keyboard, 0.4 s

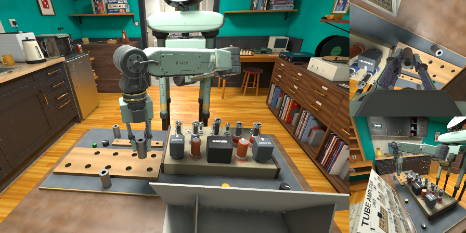R -109 340 451, 0 100 -1, -95 -1 -31, 27. Base. Camera 514, -1 48 88, 100 2 0

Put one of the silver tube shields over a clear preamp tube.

> d79 r48 w49 x27
